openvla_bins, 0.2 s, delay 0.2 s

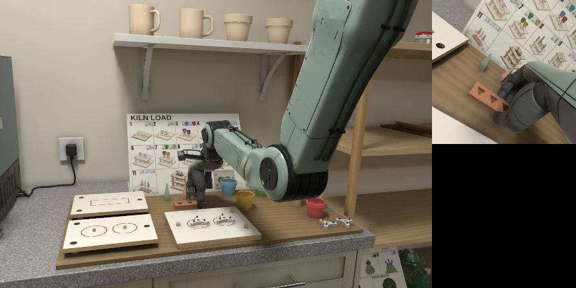R -56 174 1093, -3 98 21, -29 -21 93, 27, tips 20 33 148, 31 79 150, 8 80 150, -14 48 76. Base. Camera 426, 4 -98 -20

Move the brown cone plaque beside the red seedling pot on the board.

128 124 127 128 128 128 27 128 128 128 128 128 128 128 128 128 128 129 127 128 128 128
